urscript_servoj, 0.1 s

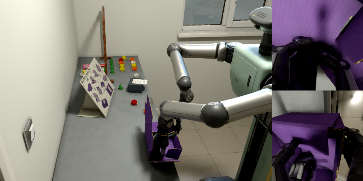R joints 87 29 -111 121 -68 -40 1, 473 -92 65, 43 6 -90, -90 4 -43, 89, tips 0 -51 145, 23 55 147, 0 55 147, -23 55 148. L joints 86 18 -112 85 -63 -7 88, 558 74 20, 11 -2 -99, -35 93 -6, 0, tips 0 -1 141, 23 -21 145, 0 -15 146, -23 -19 146. Torso joints 757. Base. Camera 805 1051 981, -11 -86 -49, -99 12 1
servoj([1.5131, 0.5025, -1.9410, 2.1185, -1.1808, -0.6946, 0.0093]) # right
rq_move(76) # right
set_thumb([0.000, -0.051, 0.145]) # right
set_index([0.023, 0.055, 0.147]) # right
set_middle([0.000, 0.055, 0.147]) # right
set_ring([-0.023, 0.055, 0.148]) # right
servoj([1.5071, 0.3082, -1.9480, 1.4839, -1.1073, -0.1210, 1.5410]) # left
rq_move(255) # left
set_thumb([0.000, -0.001, 0.141]) # left
set_index([0.023, -0.021, 0.145]) # left
set_middle([0.000, -0.015, 0.146]) # left
set_ring([-0.023, -0.019, 0.146]) # left
set_torso([0.757])
set_base([0.000, 0.000, 0.0000])

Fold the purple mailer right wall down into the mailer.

servoj([1.5148, 0.5050, -1.9390, 2.1152, -1.1784, -0.6898, 0.0027]) # right
rq_move(111) # right
set_thumb([0.000, -0.039, 0.145]) # right
set_index([0.023, 0.051, 0.147]) # right
set_middle([0.000, 0.051, 0.147]) # right
set_ring([-0.023, 0.052, 0.148]) # right
servoj([1.4894, 0.2836, -1.9656, 1.4427, -1.1104, -0.1182, 1.5316]) # left
set_thumb([0.000, -0.009, 0.136]) # left
set_index([0.023, -0.020, 0.147]) # left
set_middle([0.000, 0.001, 0.140]) # left
set_torso([0.756])
set_base([0.000, 0.000, 0.0002])
